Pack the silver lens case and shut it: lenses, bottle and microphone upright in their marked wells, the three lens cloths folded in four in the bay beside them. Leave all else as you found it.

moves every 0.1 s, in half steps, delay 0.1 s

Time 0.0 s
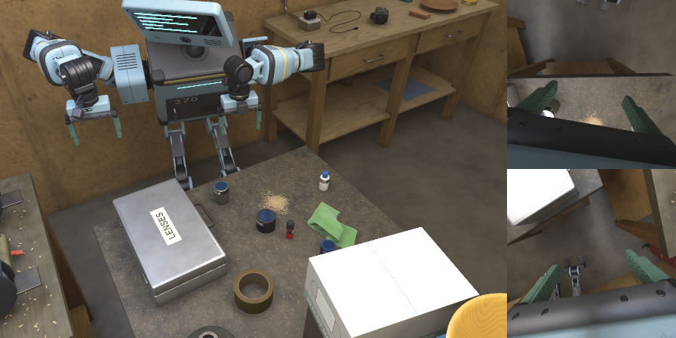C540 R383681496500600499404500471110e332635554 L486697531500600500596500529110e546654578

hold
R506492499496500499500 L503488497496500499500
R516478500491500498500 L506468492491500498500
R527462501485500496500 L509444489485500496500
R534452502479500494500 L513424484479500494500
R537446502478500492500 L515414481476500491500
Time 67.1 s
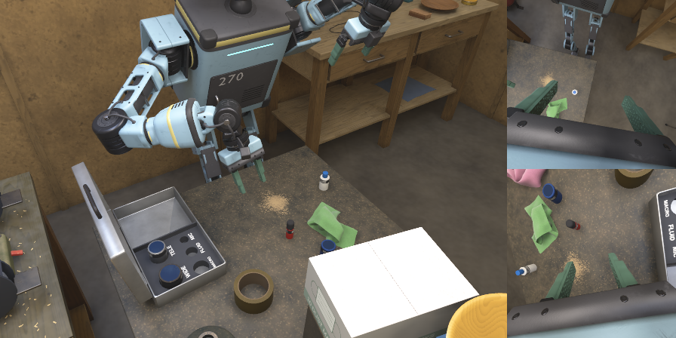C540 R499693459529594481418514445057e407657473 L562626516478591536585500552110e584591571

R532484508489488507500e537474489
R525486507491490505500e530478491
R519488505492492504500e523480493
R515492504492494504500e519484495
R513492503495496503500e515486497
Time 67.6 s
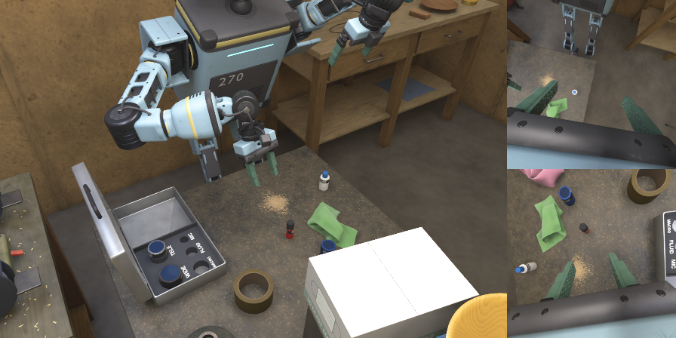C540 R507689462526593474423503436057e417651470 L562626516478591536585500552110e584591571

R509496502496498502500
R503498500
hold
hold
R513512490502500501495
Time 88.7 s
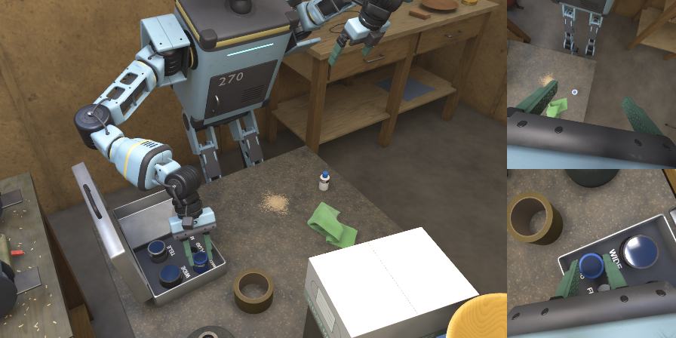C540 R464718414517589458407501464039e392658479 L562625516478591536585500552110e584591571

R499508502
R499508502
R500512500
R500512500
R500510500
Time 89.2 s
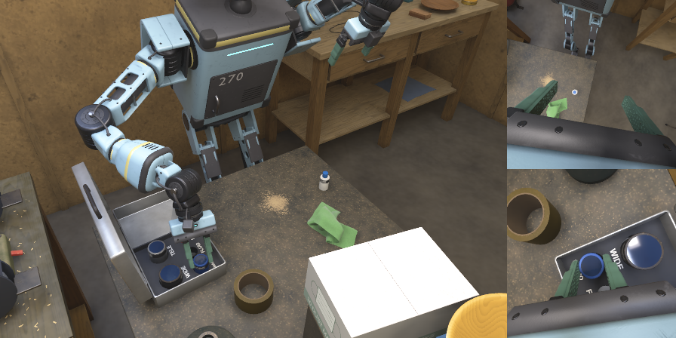C540 R464721414517589458407501464039e392658479 L562625516478591536585500552110e584591571

R500508500
R500506500
R500504500
R500504500
hold
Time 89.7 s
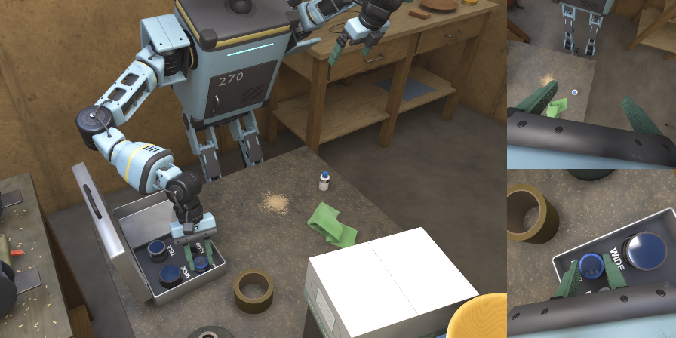C540 R464723414517589458407501464039e392659479 L562625516478591536585500552110e584591571

R500504500
hold
hold
R500500500
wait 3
R500500500500500500511
hold
hold
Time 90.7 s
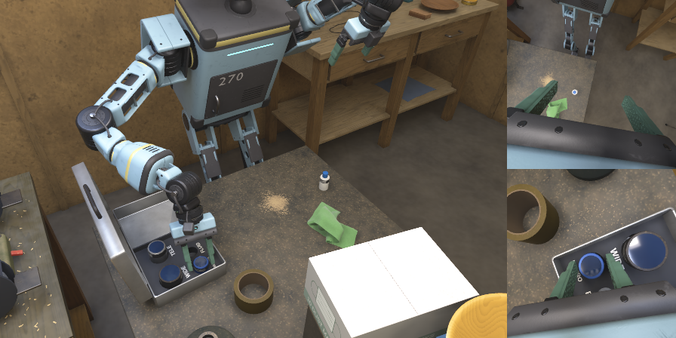C540 R464723414517589458407501464050e392659479 L562625516478591536585500552110e584591571

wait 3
R500488500
R500474500
R500456500
R503446503
R519450518500496500500
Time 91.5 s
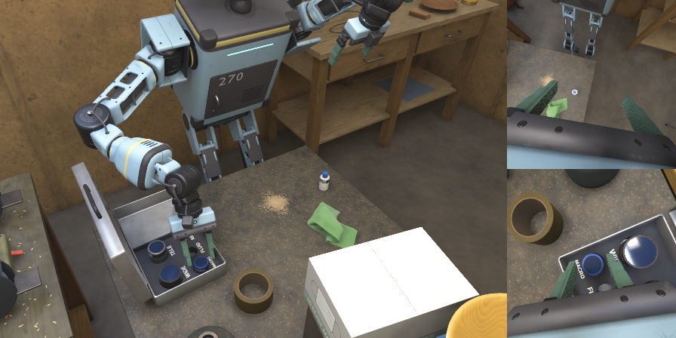C540 R464716414517589458407501464050e392657479 L562625516478591536585500552110e584591571

R539462534502492501500
R556472548502488501500
R563476556502484501500
R564478557503484503500e530492486
R566480559503484503500
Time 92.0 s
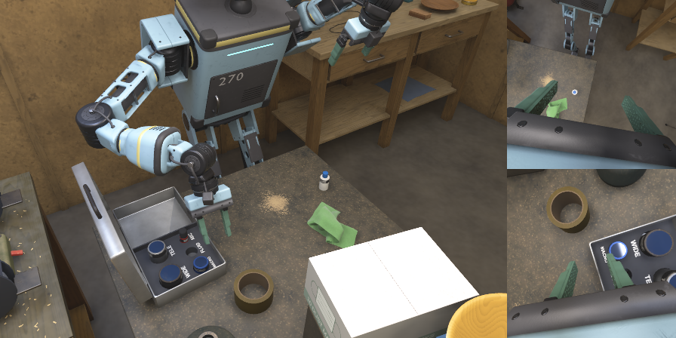C540 R477707425520590461411500454050e394656478 L562626516478591536585500552110e584591571

R564488560503484503500
R564496560502484501500
R566498562502484501500
R566500562502484501500
R566500562502484501500e551502488
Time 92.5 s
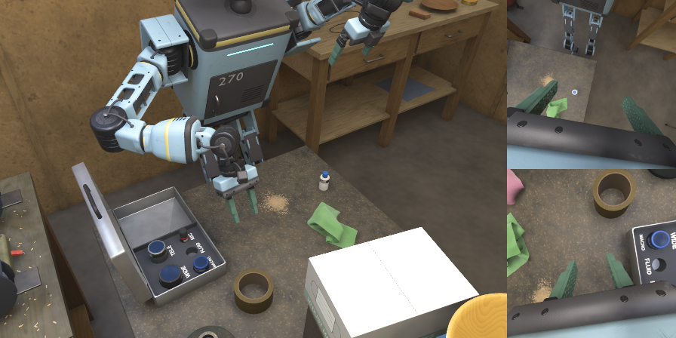C540 R495704442524591466419499441050e405656474 L562625516478591536585500552110e584591571

R566502562503484503500e554500487
R567500560502484501500e556504491
R566500562502484501500e559508494
R564498560502484501500e561506495
R565502563503484503500e564506498
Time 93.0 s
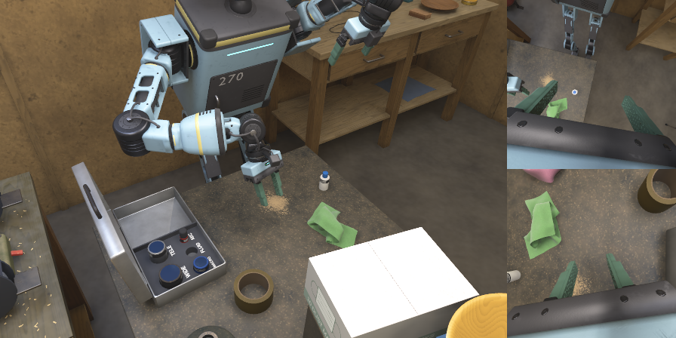C540 R513704458527592471429499430050e420657471 L562625516478591536585500552110e584590571

R566500562502484501500e566504502
R566500562502484501500e566504505
R564502560502484501500e567504506
R564500560502484501500
R564498560502484501500
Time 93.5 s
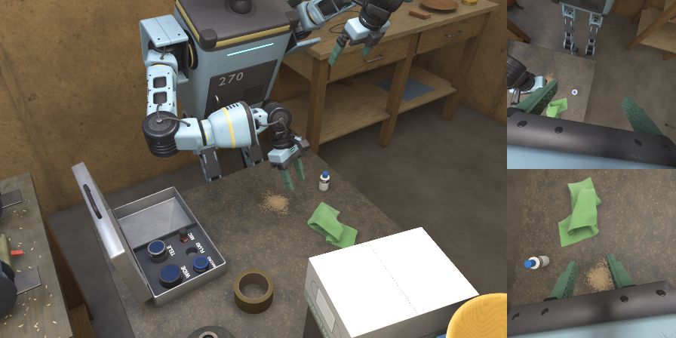C540 R531705475529593477440499420050e438659472 L562626516478591536585500552110e584591571

R564500560502484501500
R561504558502484501500
R555510553502486501500
R544518544502490501500e546504519
R538526536500492500500e537506518
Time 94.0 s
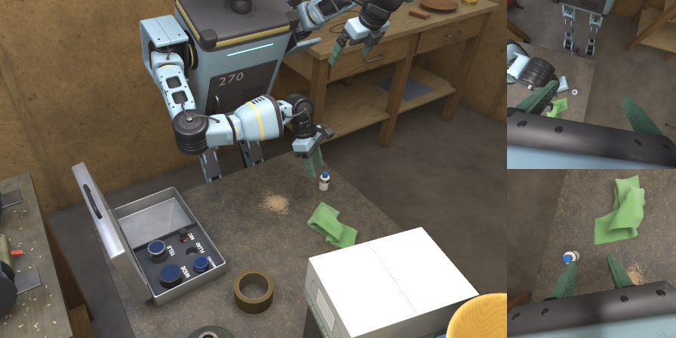C540 R548706491530594482452499412050e456660476 L562625516478591536585500552110e584591571

R535528533500494500500
R532528531502494501500
R525520526
R516514518500496500500
R508508509
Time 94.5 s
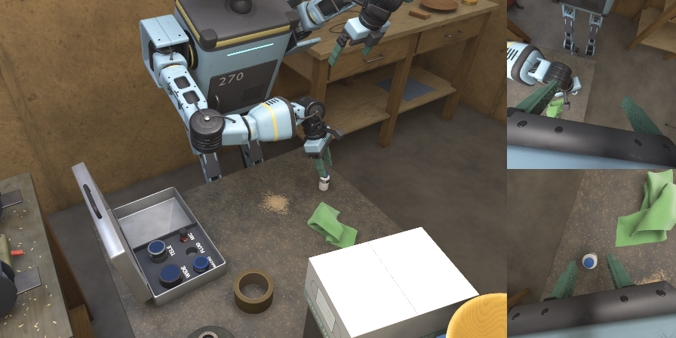C540 R556713499530594485457499410050e466663482 L562625516478591536585500552110e584591571

R503502503
hold
hold
R500508500
R500518500
R500528500503500500500
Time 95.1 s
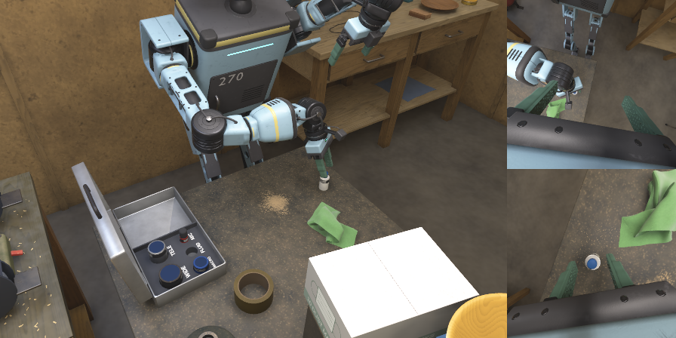C540 R557715499531594485457499409050e467664483 L562625516478591536585500552110e584591571

R500532500
R497534500
R499530502
R500522500
R500514500
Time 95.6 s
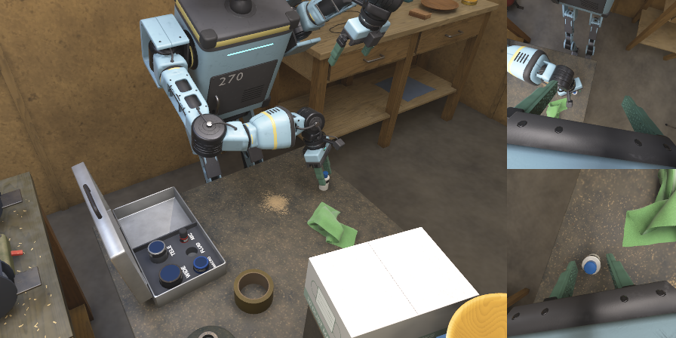C540 R556723499531594486458500409050e466669484 L562625516478591536585500552110e584591571

R500506500
hold
hold
R500500500500500500496
hold
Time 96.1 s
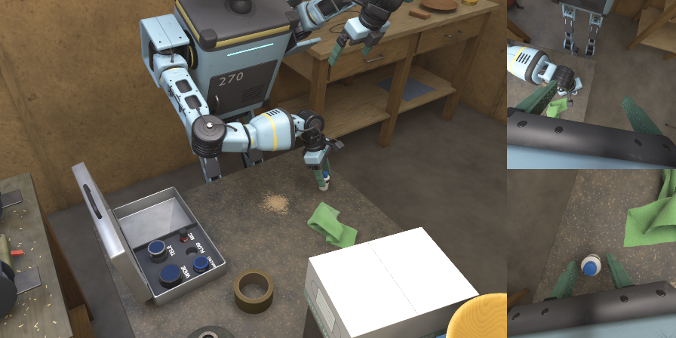C540 R556724499531594486457500409046e466670484 L562625516478591536585500552110e584591571

R500500500500500500496
hold
R500500500500500500496
hold
R500500500500500500496
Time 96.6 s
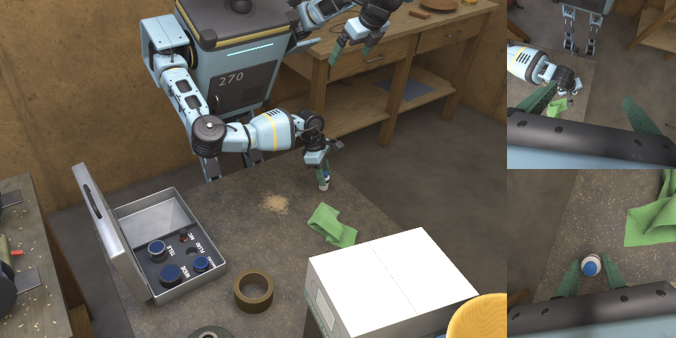C540 R556724499531594486458500409038e466670484 L562625516478591536585500552110e584591571

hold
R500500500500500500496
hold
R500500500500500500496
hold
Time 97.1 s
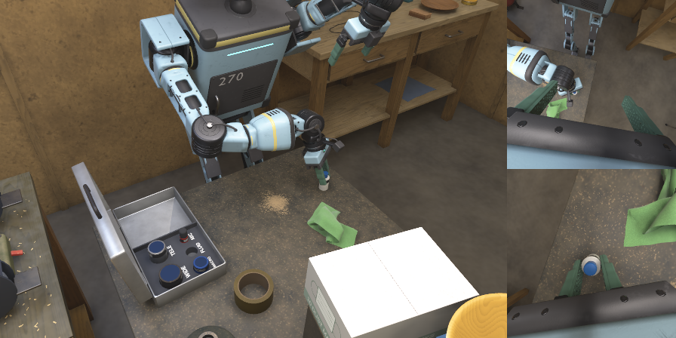C540 R556724499531594486458500409029e466670484 L562625516478591536585500552110e584591571

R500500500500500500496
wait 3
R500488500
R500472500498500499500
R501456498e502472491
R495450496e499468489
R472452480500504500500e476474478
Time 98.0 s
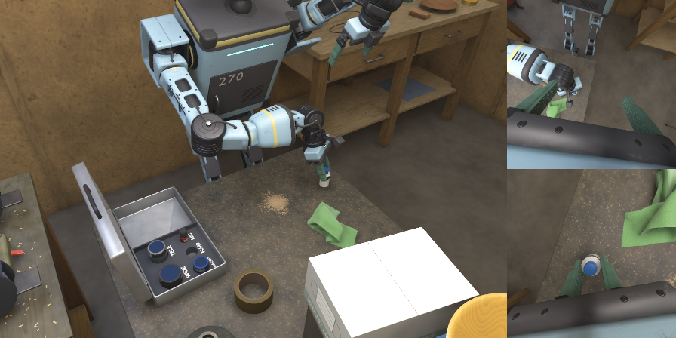C540 R556719499532594485457500410029e466667483 L562625516478591536585500552110e584590571

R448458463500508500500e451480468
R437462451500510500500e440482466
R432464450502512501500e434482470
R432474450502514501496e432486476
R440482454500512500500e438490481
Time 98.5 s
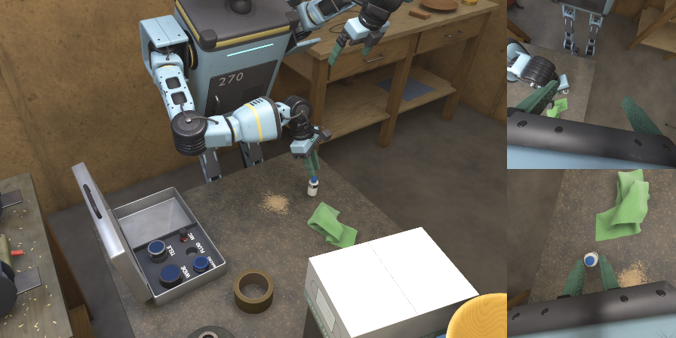C540 R541706488530594483450500414024e450660474 L562625516478591536585500552110e584590571

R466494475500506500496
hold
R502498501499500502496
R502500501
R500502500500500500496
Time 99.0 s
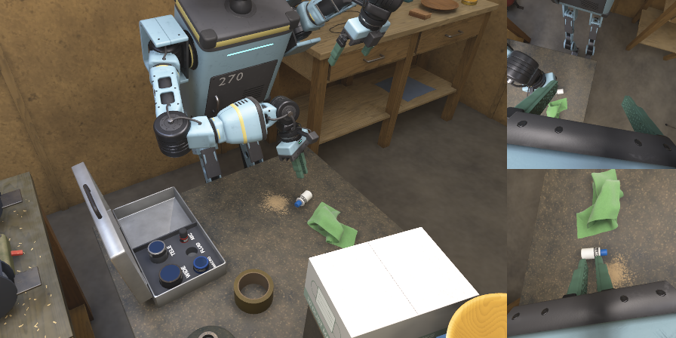C540 R535705484529594481446500416014e445659473 L562625516478591536585500552110e584591571

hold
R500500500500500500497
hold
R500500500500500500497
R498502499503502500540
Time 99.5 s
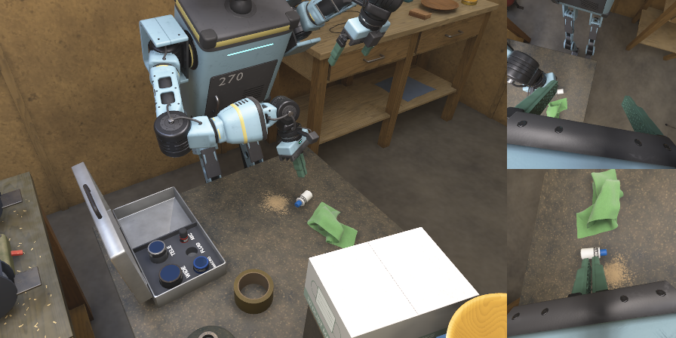C540 R535705484529594481446500416004e445659473 L562625516478591536585500552110e584591571

R498504499507508501540
R498504499513514503540
R498504499517520504529
R498506499520522504500
R497506500522522502500
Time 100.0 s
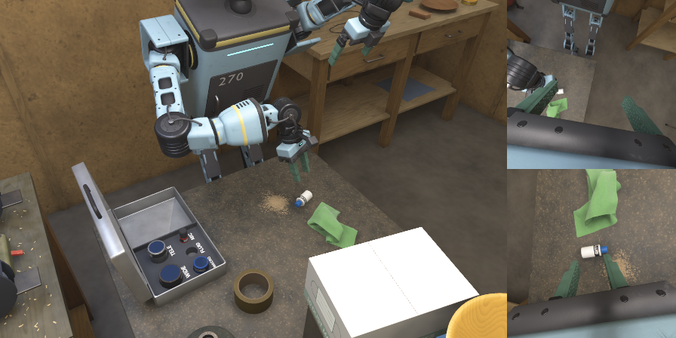C540 R535706483526596488436508423048e446661474 L562625516478591536585500552110e584591571

R496506499522522502500
R497506497520524504500
R497506497520524504500
R498506499520522504500
R498504499520522504500
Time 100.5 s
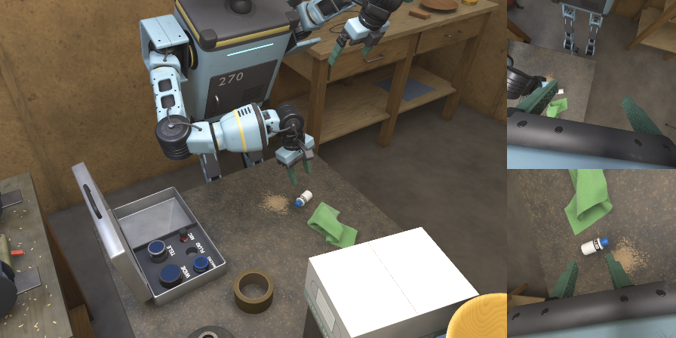C540 R534707483523597501422519440048e446664474 L562625516478591536585500552110e584591571

R498504499520522504500
R498504499520522504500
R498506499520522504500
R498504499520522501500
R498504499520524501500
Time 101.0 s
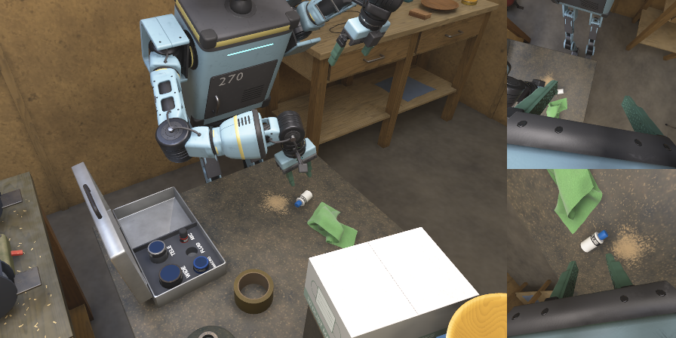C540 R533709483521596516411526462048e446666475 L562625516478591536585500552110e584591571

R498504499520524504500e497504500
R500504497520522504500
R500504497520522504500
R498504499520522504500
R501502498522522502500
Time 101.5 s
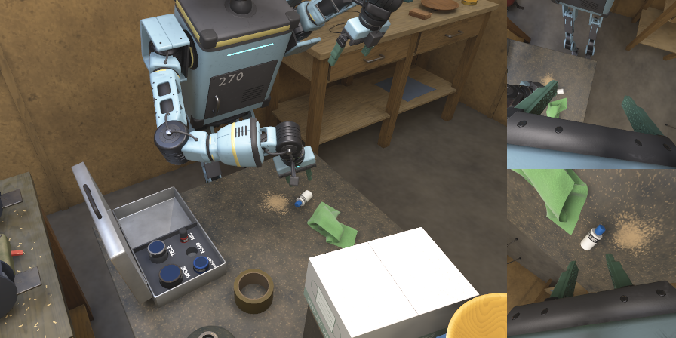C540 R533710482524593529405528488048e444669476 L562626516478591536585500552110e584591571

R501504498522522502500
R501504498520522504500
R500504497520522504500
R500504497520522504500
R501502498520524504500
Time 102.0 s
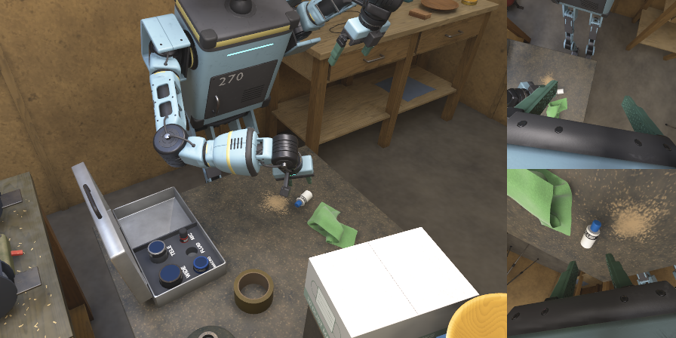C540 R533711482529586542404526514048e443672477 L562625516478591536585500552110e584591571

R501502498520524504500
R500504497522522502500
R500502497520522501500
R501504498520522504500
R503502497520522504500
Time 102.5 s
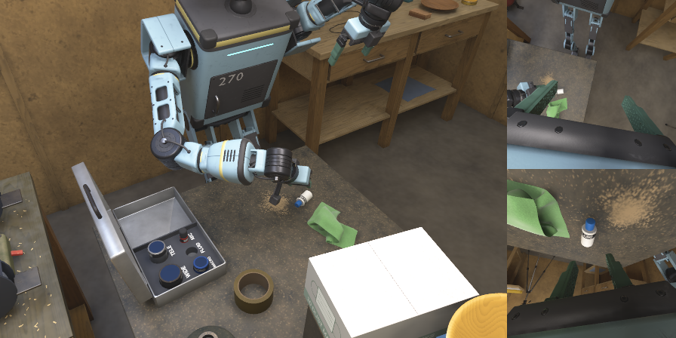C540 R533711481537578551410518539048e440676478 L562625516478591536585500552110e584591571

R501502496520522504500
R501502496520522504500
R501502496522524502500
R503508500519520502500
R506514502514516501500
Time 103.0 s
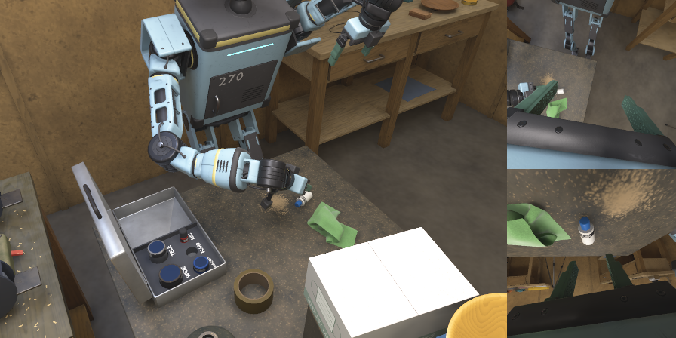C540 R534712480548567557421504561048e437681480 L562625516478591536585500552110e584591571

R511524509510510500500e498510506
R514534514
R514534514500502500500
R510528513
R506516508
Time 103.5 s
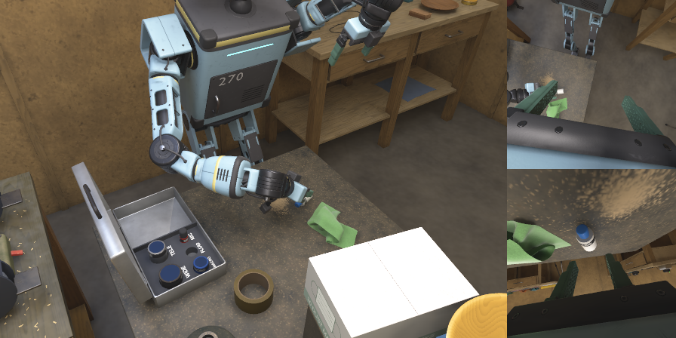C540 R537719482551564558425500566048e438684482 L562625516478591536585500552110e584591571

R503506503
hold
hold
hold
R500508500
R502516501
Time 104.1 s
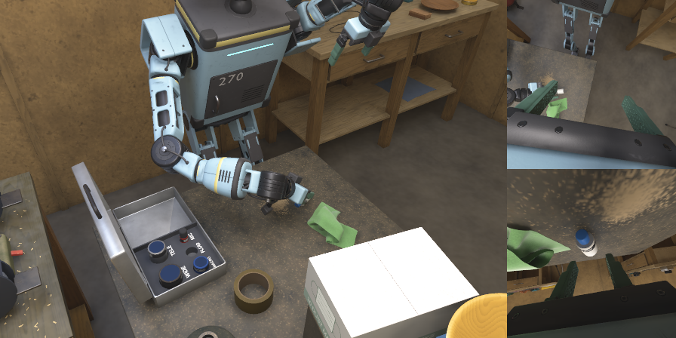C540 R537721483551564557425500567048e439685482 L562625516478591536585500552110e584591571

R503524500
R503528500
R503528500
R500522500
R500516500
